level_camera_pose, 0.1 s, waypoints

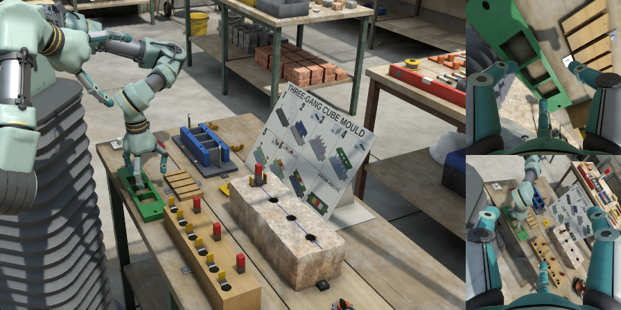R -279 364 1040, 38 58 72, 89 -2 -46, 142, tips 0 -82 147, 71 41 147, -71 41 147. L -251 766 1255, 7 100 3, 90 -7 44, 90, tips 0 53 147, 46 -26 146, -46 -27 146. Base. Camera 831, 0 49 87, 100 0 0
R430591510538558572589498454142t500500500i500500500m500500500 L437691564507600503590493544090t500500500i500500500m500500500 B500500500

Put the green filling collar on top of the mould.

R430591510538558572589498455142 L437692564507600503590493544090
